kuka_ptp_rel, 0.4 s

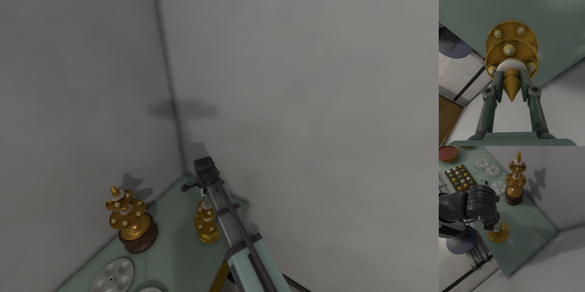R joints -57 102 76 76 0 -102 100, 378 501 286, 0 0 -100, 68 73 0, 27. Torso joints 699. Base. Camera 31 216 909, 71 43 -56, 52 -85 0

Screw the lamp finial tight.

PTP_REL {A1 0.05, A2 -0.03, A3 0.3, A4 0.3, A5 0.13, A6 -0.13, A7 44.81}
GRIP(20.8)
